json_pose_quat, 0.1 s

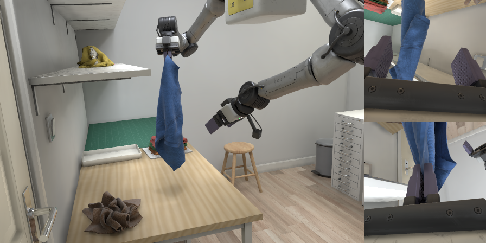R 339 -158 550, 16 46 -87, -94 34 0, 3. L 231 126 335, 41 -67 -61, 85 52 0, 91. Base. Camera 592 1068 576, -23 -95 -22, -97 25 -6
{"right": {"position": [0.339, -0.158, 0.550], "rotation": [0.206, -0.558, 0.791, 0.145], "gripper": 0.003}, "left": {"position": [0.231, 0.126, 0.335], "rotation": [0.382, 0.439, 0.784, -0.216], "gripper": 0.091}, "base": [0.000, 0.000, 0.000]}

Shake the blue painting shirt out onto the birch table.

{"right": {"position": [0.339, -0.153, 0.543], "rotation": [0.213, -0.515, 0.819, 0.134], "gripper": 0.000}, "left": {"position": [0.225, 0.117, 0.332], "rotation": [0.388, 0.419, 0.795, -0.206]}}
